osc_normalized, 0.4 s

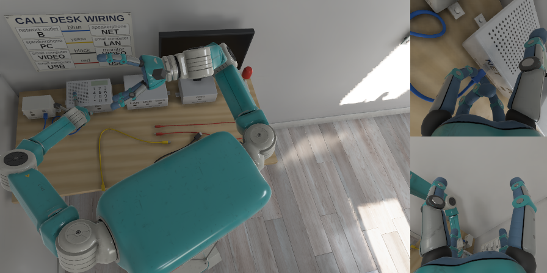R 304 52 630, 27 96 -7, 96 -27 -4, 126, tips 0 -73 123, 72 0 123, 0 72 123, -72 0 123. L 622 124 43, 55 -18 -82, 81 -15 57, 63, tips 0 94 111, 11 0 123, 0 17 79, -11 0 122. Base. Camera -116 159 1196, 30 -35 -89, -54 -83 15

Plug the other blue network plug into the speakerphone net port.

[-0.002, 0.000, 0.000, 0.000, 0.000, 0.000, -1.00, 0.000, 0.000, 0.000, 0.000, 0.000, 0.000, 0.000, 0.000, 0.000, 0.000, 0.000, 0.000, 0.029, -0.017, 0.005, 0.000, 0.000, 0.000, 0.00, 0.000, 0.000, 0.000, 0.000, 0.000, 0.000, 0.000, 0.000, 0.000, 0.000, 0.000, 0.000, 0.000, 0.000, 0.000]
